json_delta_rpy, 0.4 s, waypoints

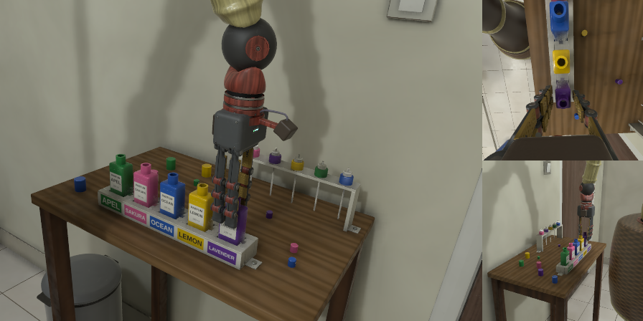R 531 -239 98, 0 0 -100, 96 28 0, 42. Base. Camera 110 -671 433, 65 66 -38, 73 -68 9

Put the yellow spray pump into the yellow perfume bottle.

{"arm": {"position": {"x": 6.0, "y": 1.0, "z": 47.4}, "rotation": {"roll": 0.1, "pitch": 0.3, "yaw": 0.0}, "grip": 0.30}}
